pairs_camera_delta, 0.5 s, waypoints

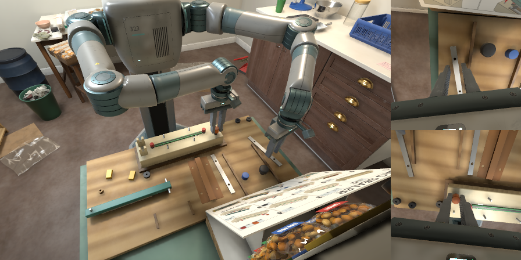R 86 -5 800, 0 68 73, -94 24 -23, 21. L 308 88 789, 0 68 73, -83 41 -38, 31. Base. Camera 688, 0 -68 -73

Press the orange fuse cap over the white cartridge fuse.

R: position x=+1 y=-2 z=-2 rotation rx=+0.1 ry=-0.1 rz=+0.1 grip=-20 | L: position x=+0 y=-1 z=+0 rotation rx=-0.2 ry=-0.3 rz=+0.2 | base forward=+0 left=+0 turn_left=+0.0
